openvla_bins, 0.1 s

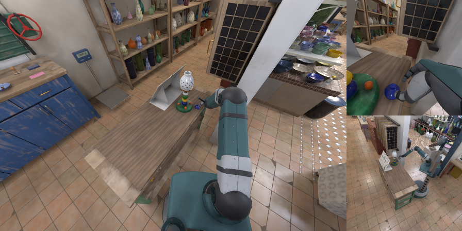R 249 -103 1041, -37 28 88, 66 -59 47, 17, tips 15 24 124, 15 70 125, 6 44 74. Base. Head 7 52. Camera 847, 0 -62 -79

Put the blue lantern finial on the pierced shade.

128 128 128 128 128 128 47 128 128 128 128 128 128 128 128 128 128 128 128 128 128
